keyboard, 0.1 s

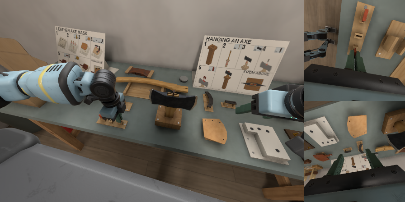R 300 266 191, 11 87 47, -97 1 22, 64. L -151 435 276, 1 100 0, 21 0 98, 4. Base. Head 15 48. Camera 484, 0 75 67, 100 0 0

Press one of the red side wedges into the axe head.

L> r13 x4
